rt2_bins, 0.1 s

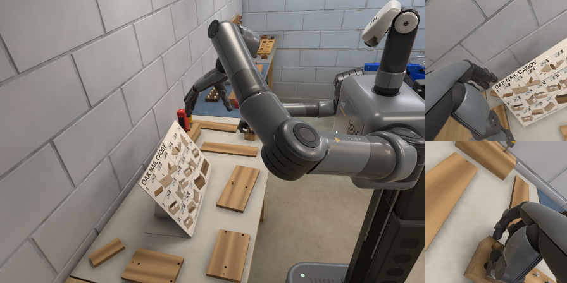R 434 -556 36, 0 0 -100, 94 -35 0, 6, tips 17 30 107, 25 62 109, 6 44 75, -13 40 67. L 538 0 491, 0 0 -100, -100 0 0, 96, tips 17 13 122, 29 -106 123, 6 -107 125, -18 -107 121. Base. Camera 414 756 892, 14 -81 -57, -99 -11 -8

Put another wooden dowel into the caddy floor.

0 128 128 128 128 128 128 247 129 131 127 128 124 128 128 128 128 128 128 128 128 128 128 128 128 128 0 128 128 128 128 128 128 128 128 128 128 128 128 128 128 128
